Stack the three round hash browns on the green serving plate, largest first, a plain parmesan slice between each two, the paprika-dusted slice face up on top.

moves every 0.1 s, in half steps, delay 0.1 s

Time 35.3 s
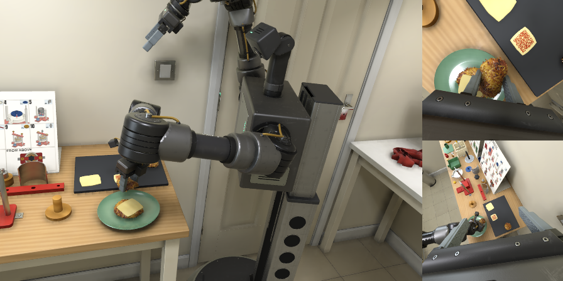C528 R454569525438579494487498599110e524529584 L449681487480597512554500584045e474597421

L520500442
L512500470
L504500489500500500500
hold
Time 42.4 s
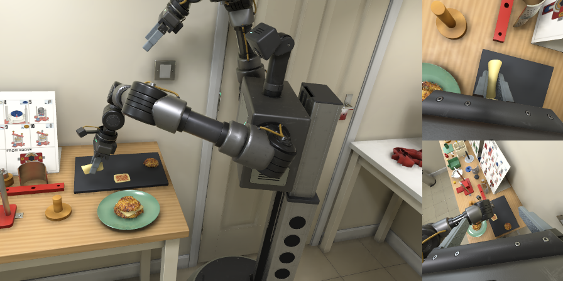C528 R454568526438578494487498599110e524529584 L416677502467594489467500594019e466590461

L591502431502502496500e519478412
L591502431
L590500434500502497500
L590502436500502497500
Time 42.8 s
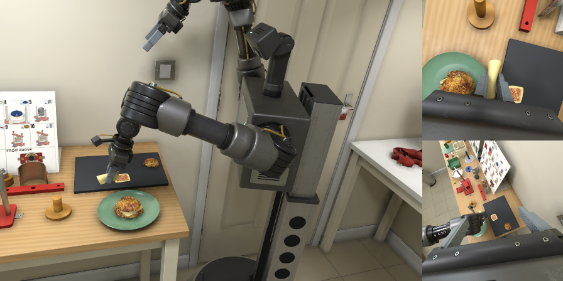C528 R454569525438579494487497599110e524529584 L433677488469594490468499595019e470585443

L584502439500502497500e531468443
L568502450499502496500e528466459
L549500462e521476472
L527500483500500497500e510494481
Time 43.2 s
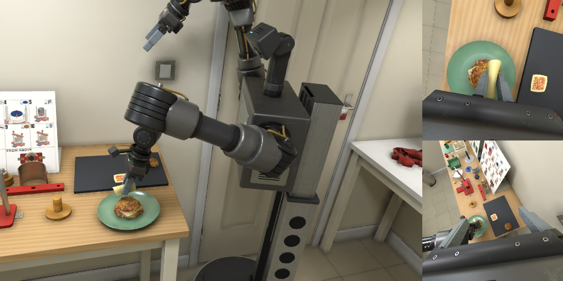C528 R454568525438579494487497599110e524529584 L449677476469595491470499595019e475580432

hold
hold
hold
hold
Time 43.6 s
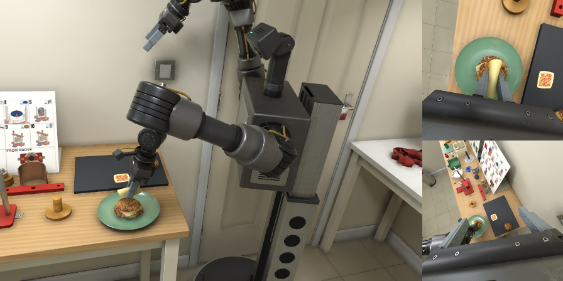C528 R454569525438579494487497599110e524529584 L452677474470595491470499595019e477579429

L502512499
L503524500499500498500
L503528500
L500524503
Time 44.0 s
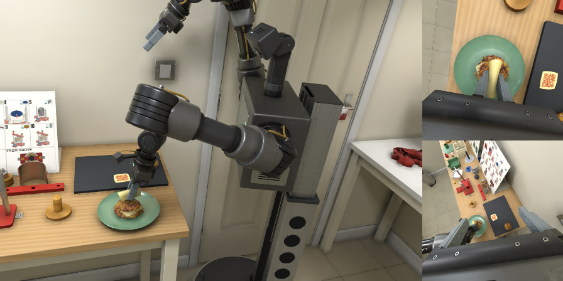C528 R454568525438579494487497599110e524529584 L453680474471595490470500595019e476581430

L500516500
L500510500500500500540
L500502500500500500540
L501500502500500500540
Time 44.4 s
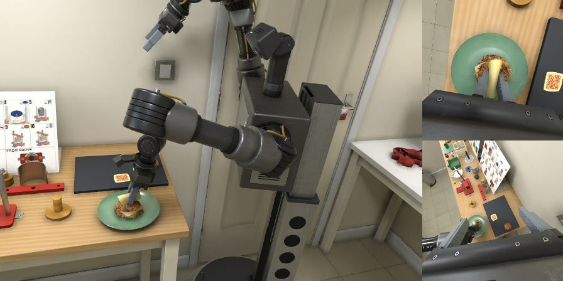C528 R454569525438579494487497599110e524529584 L453683474471595490470501595028e474584430

L500500500500500500540
L500500500
hold
hold
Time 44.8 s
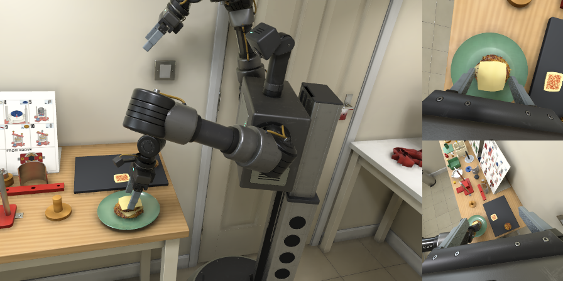C528 R454569526438579494487497599110e524529584 L453683474471595490470501595075e474584430

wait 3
L499484506500508500500
L500470513501518502497
L504466536503526503500
L507478559501532504500
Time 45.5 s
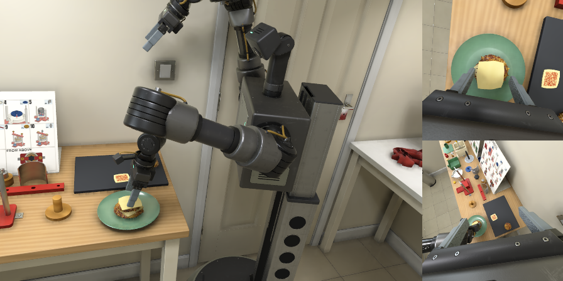C528 R454569525438579494487497599110e524529584 L453680475470595492475500597075e475582430

L508490582500536503500e486488553
L508498592500538503500e484494565
L509500599501538504500e482498566
L511502599501538504500e482504566
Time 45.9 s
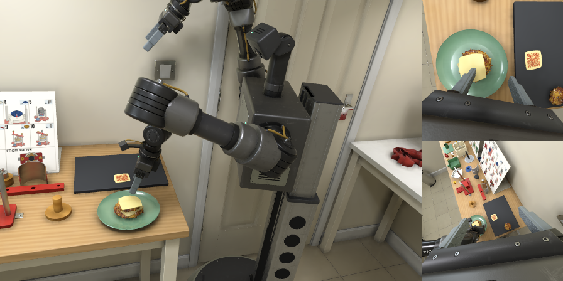C528 R454569525438579494487497599110e524529584 L454677489467594500498500600072e474580438

L510502598503538503500e485508567
L510502598503538503500
L509502596503536503500
L509502596501536504500
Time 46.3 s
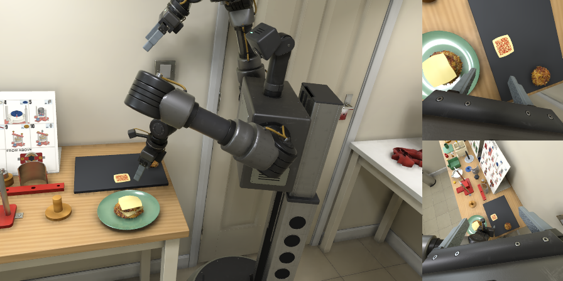C528 R454568525438579494487497599110e524529584 L457678511466594511527499596072e470581454

L512502596501538504500
L512500596502538506500
L511502592503536503500e497510557
L510502588503534503500
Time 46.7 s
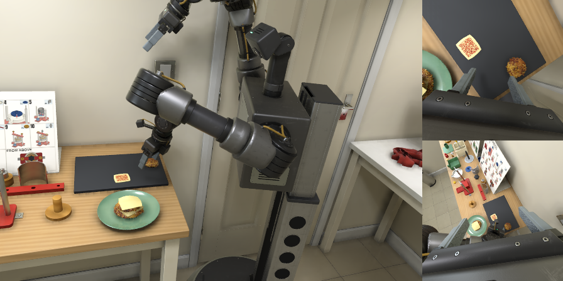C528 R454569526438579494487497599110e524529584 L458678528467593518548500588072e469583464

L507502569503528503500
L508500551503520503500
L503500526501510502500
hold
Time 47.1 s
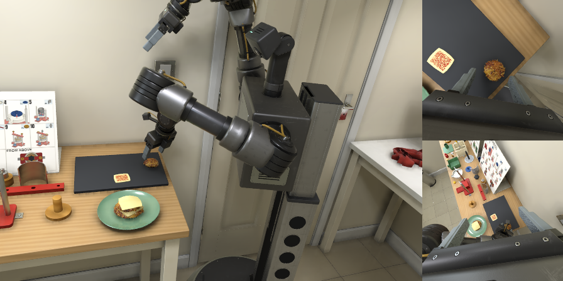C528 R454569526438579494487498599110e523529584 L460678542470592525564500577072e469585472

hold
hold
L498524501
L495548504
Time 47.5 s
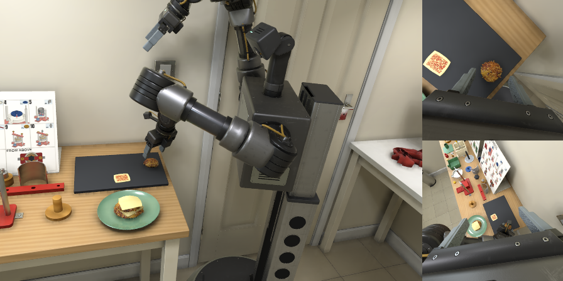C528 R454569525438579494487497599110e523529584 L460679543470592526565500576072e468586473

L495562507
L494554508
L495536504
L498518501
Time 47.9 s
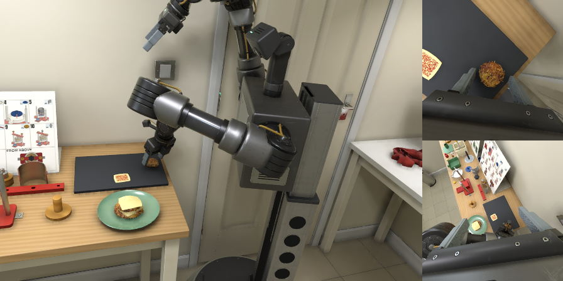C528 R454569526438579494487497599110e524529584 L459690545470592526565500576072e466595476

hold
L502502499
L502502499500498500500
L502502499500498500477
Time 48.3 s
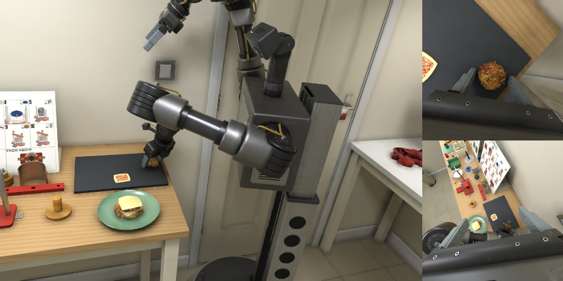C528 R454568525438578494487497599110e523529584 L459691545470592526565500576072e466596476

hold
hold
hold
L498502501496500495500
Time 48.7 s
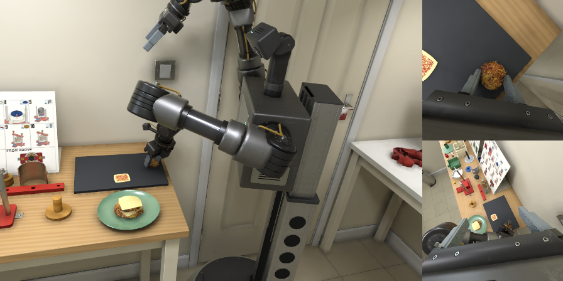C528 R454568525438578494487497599110e523529584 L459691545469592526565500576049e466596476

L495504504489500486500
L492504506482500478500
L491504508480500475500
L494504508484500480500
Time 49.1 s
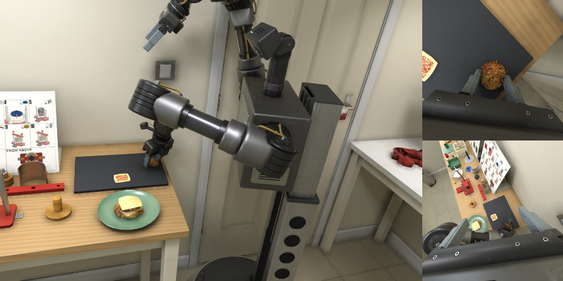C528 R455568525438578494487497599110e523529584 L459691545477595519565500576049e467595479

L495502507489500486500
L498502501494500492500
L500502500497500497490
L500500500500500500490
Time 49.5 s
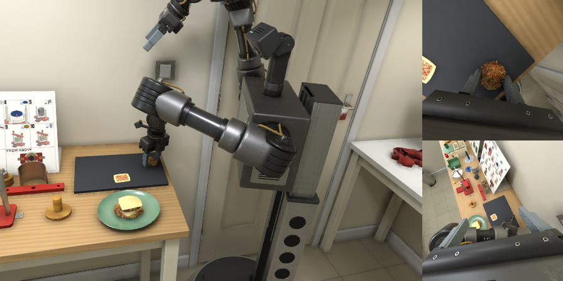C528 R454569526438579494487497599110e524529584 L458691546488599510565500576049e468595484

L500500500500500500490
L500500500500500500496
hold
hold
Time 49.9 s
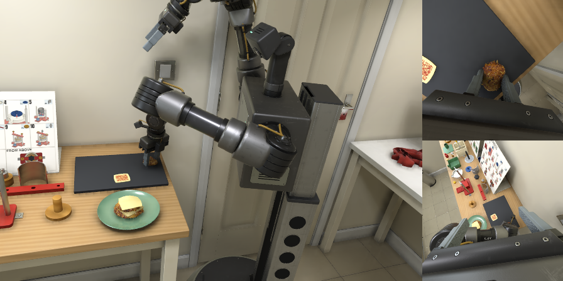C528 R454569525438579494487497599110e523529584 L458691546488599510565500576039e468595484

hold
hold
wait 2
L500478500501500502500
L500454497501498502500e510462490
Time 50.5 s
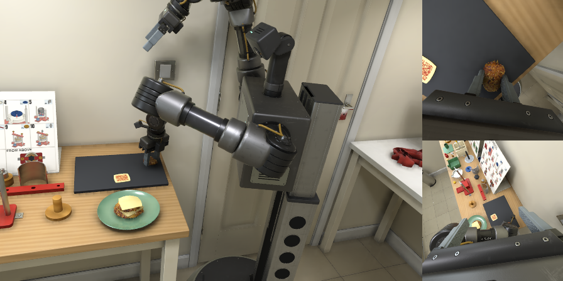C528 R454569526438579494487497599110e523529584 L458691546488599510565500576036e468595484

L499432483503496503500e513444474
L498428463503494503500
L495446431503494503500
L495476409503494503500
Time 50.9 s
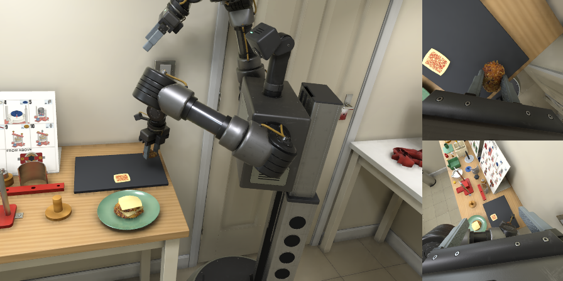C528 R454568526438579494487498599110e524529584 L458680543485598511563500578036e470586479

L492496393
L494500391501496502500
L495500393501496502500
L496500394503494503500e513496396
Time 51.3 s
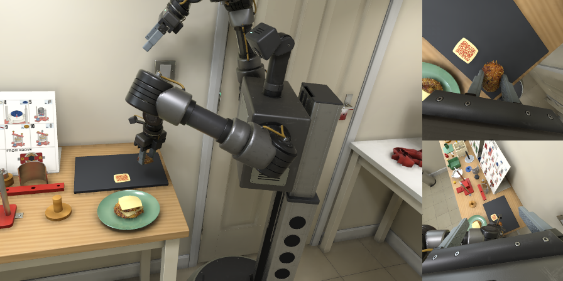C528 R454569525438579494487497599110e524529584 L456677523483598512560500580036e469583459

L497500392503494503500
L495500393503494503500
L495500393
L495500393501496502500
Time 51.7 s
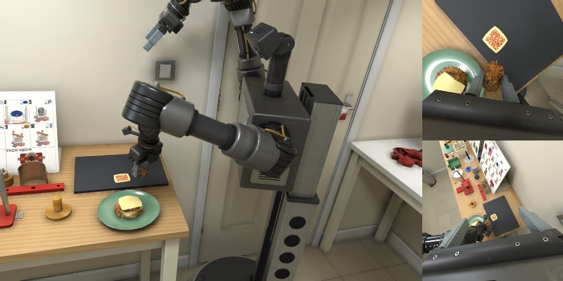C528 R454568526438578494487498599110e524529584 L455677499480597514557500582036e474584432

L496498397500494503500e543504400
L497498404501494504500e546504411
L496498423
L498500444501498502500
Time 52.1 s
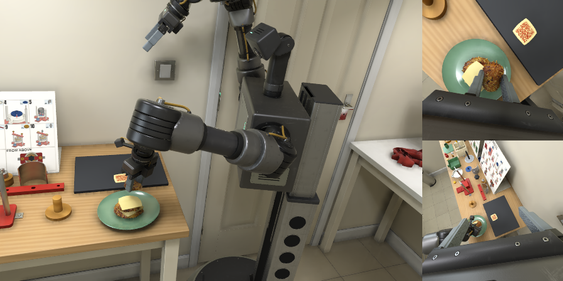C528 R454569525438579494487497599110e524530584 L454677482478597514554500584036e480585417

L497502471
L498500488
hold
hold
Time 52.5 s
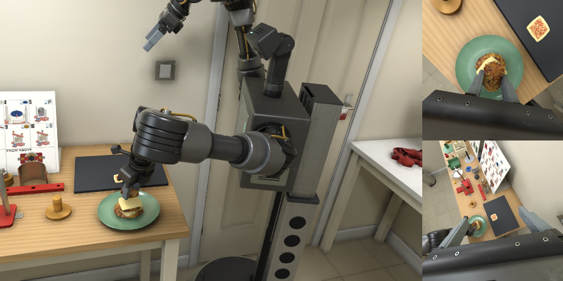C528 R454569525438579494487497599110e524529584 L454677474477596515553500584036e484587410

hold
hold
L498512501
L500524503
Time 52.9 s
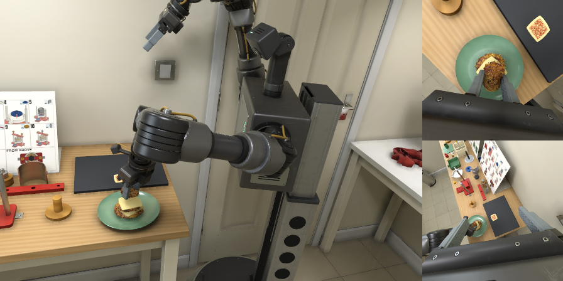C528 R454569525438579494487497599110e524529584 L454677474477596514553500585036e484587410

L500530503
L498526501
L500518500
L500510500500500500531
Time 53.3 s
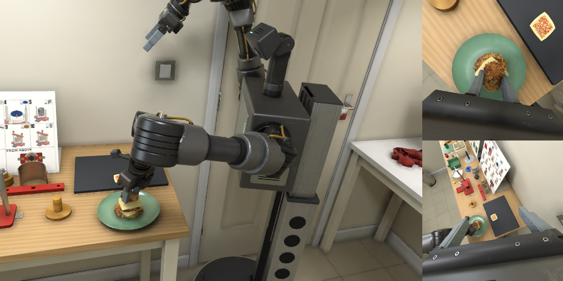C528 R454569525438579494487497599110e524529584 L453682474477596514553500585036e482590410

hold
hold
hold
hold
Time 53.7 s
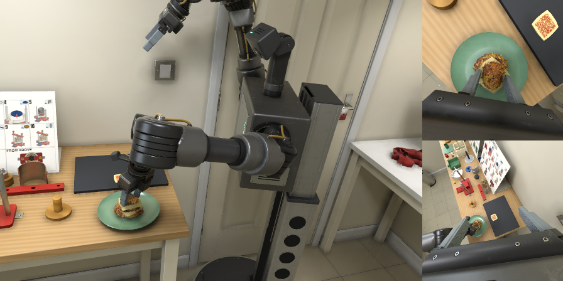C528 R454569525438579494487497599110e524529584 L453683474477596514553500585064e482591410

hold
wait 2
L501478502500506500500
L499458508501514502503
L487454534503522503500
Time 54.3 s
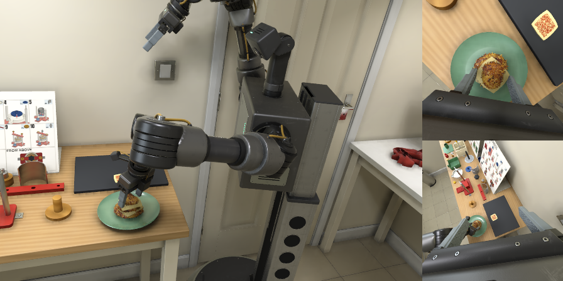C528 R454569525438579494487497599110e524529584 L453682474478596515554500584067e482590410

L475472562503526503500e481478544
L464492586501530502500e462492564
L459508598503530503500e456504575
L459516601504528502500e454520576
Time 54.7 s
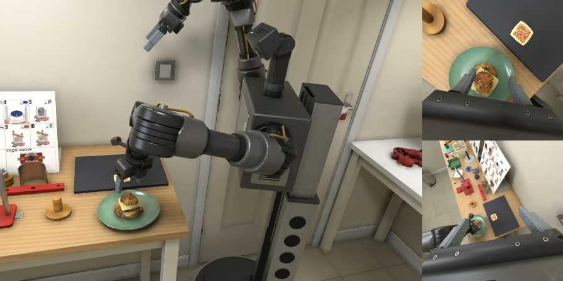C528 R455568525438578494487497599110e524529584 L449675485479596520568500573070e480586417

L461516597503528503500e458520575
L462514593503528503500e463522574
L464514586504526505500e470518571
L470510574504520502500
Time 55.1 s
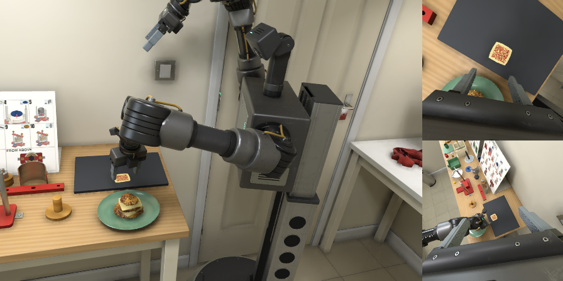C528 R454568525438579494487497599110e524530584 L440679506482595526582500557070e470591436

L479508551503514503500
L489504527
L496502508501502502500
hold
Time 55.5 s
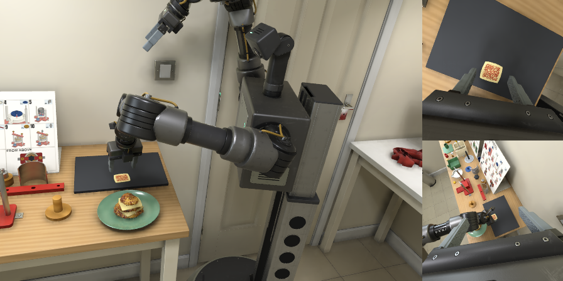C528 R454569526438579494487498599110e524530584 L437681515484594528587500550070e468592441

hold
hold
L500522503
L498542504
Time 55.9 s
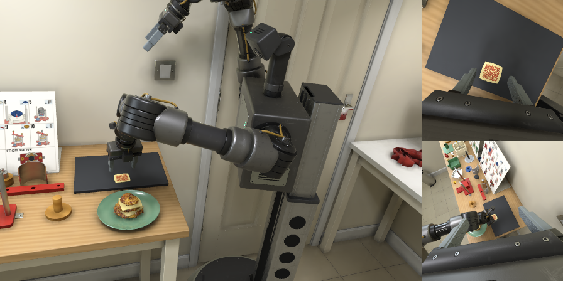C528 R454569526438579494487497599110e524530584 L437681515484594529587500550070e468593442

L499554506
L497546505
L500532503
L498514501
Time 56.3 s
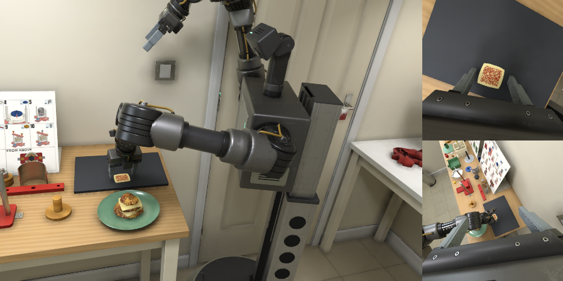C528 R454569525438579494487497599110e524530584 L437689516484594529587500550070e466599443

L500504500
hold
hold
L500504500500500500460
L500504500500500500460
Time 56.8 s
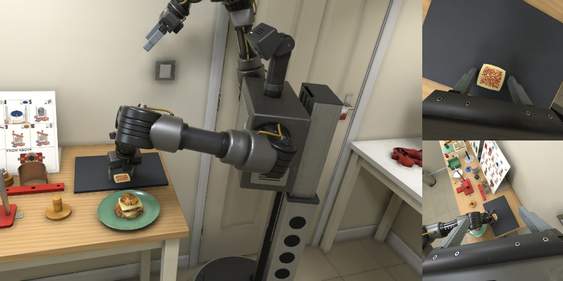C528 R454569525438578494487497599110e524530584 L436691516483594529587500550070e466600443

L500504500500500500460
L500504500500500500460
L500504500500500500490
L500504500500500500490
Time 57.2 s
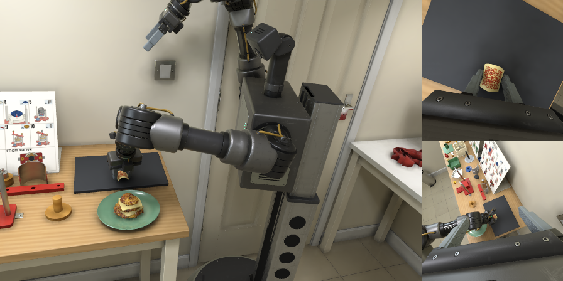C528 R455568525438578494487497599110e524530584 L437691516483594529587500550036e466600443

L499504498500500500490
L500504500
hold
L503504503500502500497
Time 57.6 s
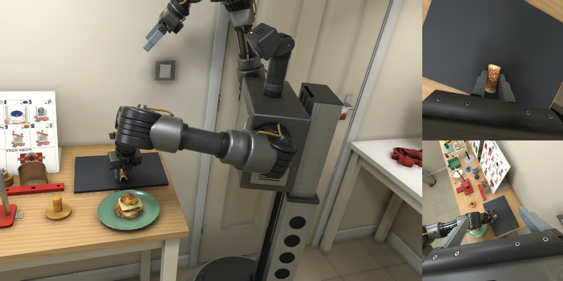C528 R454569525438579494487497599110e524530584 L436691516483594529587500550019e466600443

hold
L500504503
hold
hold
L500482503500494500500
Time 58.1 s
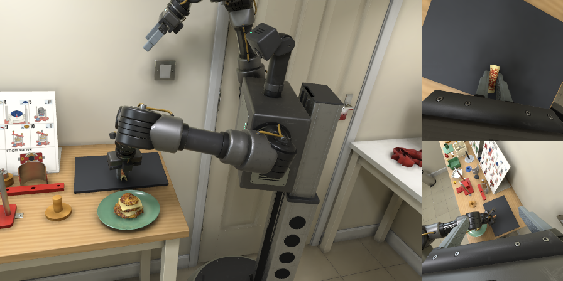C528 R454568525438578494487497599110e524530584 L436691516483594529587500549016e466600443

L500458500499488498500
L499426498500482500500
L504414489499480498500
L515422465500476500500
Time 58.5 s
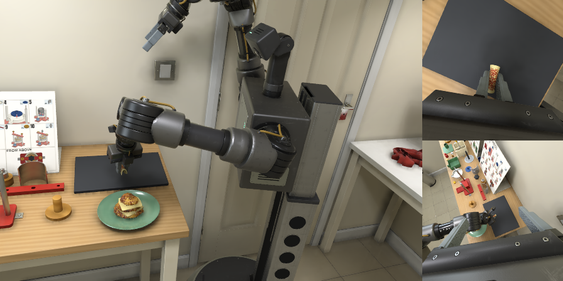C528 R454569526438579494487498599110e524530584 L436681516481594527583500556016e467595443

L526450434499474498500e529454447
L534476412499474498500
L537490403499476498500
L541500402499476498500
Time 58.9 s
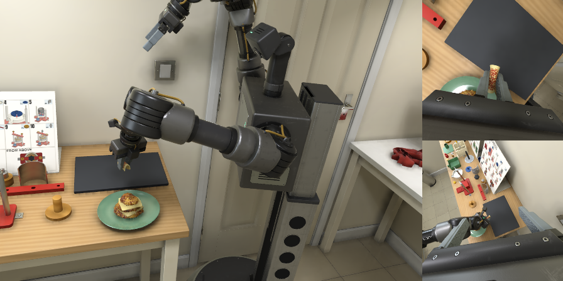C528 R454568526438578494487498599110e524529584 L442672503478595523572500570016e472586433

L541502402499476498500
L541502405499478498500
L537500413499480498500e544494430
L530500432499484498500
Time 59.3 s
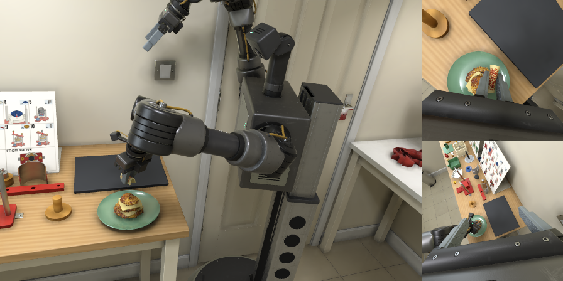C528 R454568525438579494487498599110e524529584 L450672481474595519558500581016e482585413

L522500451499488498500
L511500476499494498500
L504500492
hold
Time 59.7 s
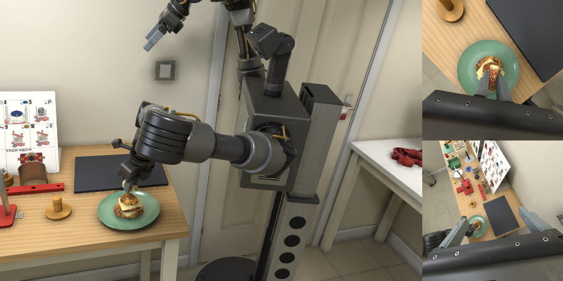C528 R454568525438579494487497599110e524529584 L453672475474595517554500584016e486585408

hold
L500500500
L500506500
L500518500
L500526500
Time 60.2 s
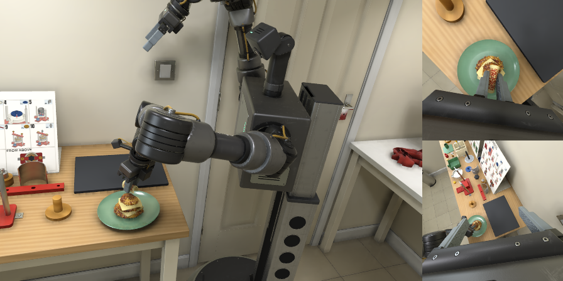C528 R454568525438579494487497599110e524529584 L453672475474595517554500584016e486585408

L499526498
L500520500
L500512500
L500504500500498500540
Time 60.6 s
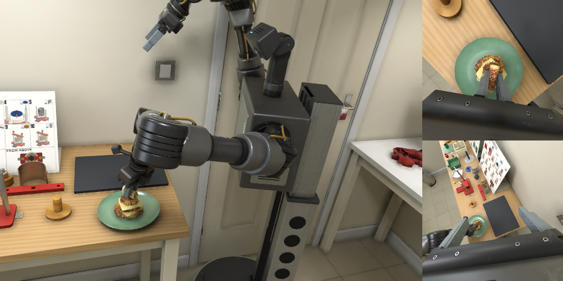C528 R454569525438579494487497599110e524529584 L453678475474595517554500584016e484589408

L500500500500498500540
L500500500500500500540
L500500500500500500538
hold
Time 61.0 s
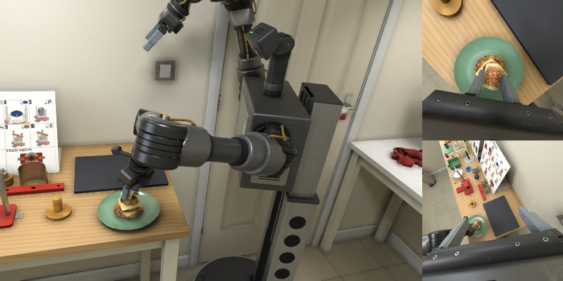C528 R454569525438579494487497599110e524529584 L453678475474595516553500585043e484589408

hold
hold
hold
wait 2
L501474502
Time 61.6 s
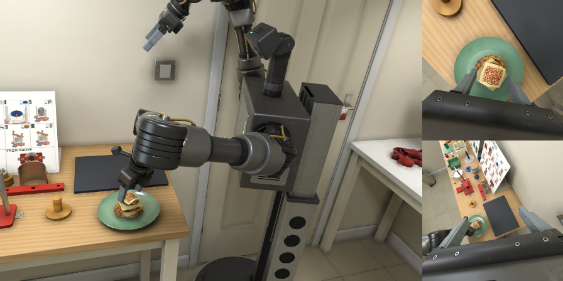C528 R454569525438579494487497599110e524529584 L453678474474595516553500585067e484589408

L501446502498500501540
L506416501498500501540e530440499
L513406500499500498540e537434498
L513414500500500500535e536444496
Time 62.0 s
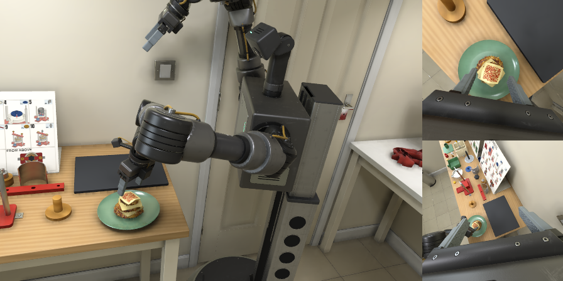C528 R454569525438579494487497599110e524529584 L453669475474595516553500585075e487583408

L510436500e529460497
L506468498
hold
hold
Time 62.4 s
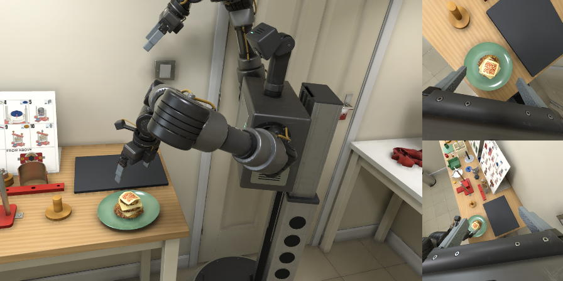C528 R454569525438579494487497599110e524530584 L455656474474595516553500585110e493574407

L498500501
hold
hold
hold
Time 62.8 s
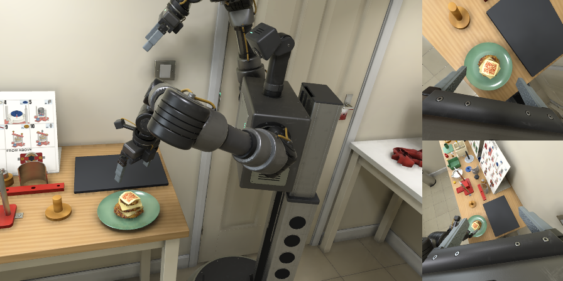C528 R454569525438579494487497599110e524529584 L455656474474595516553500585110e493574407

hold
hold
hold
hold
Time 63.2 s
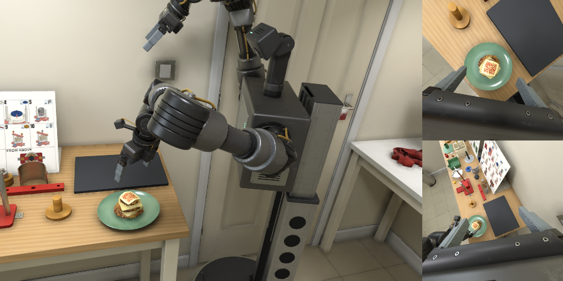C528 R454569525438579494487497599110e524529584 L455656474474595516553500585110e493574407

hold
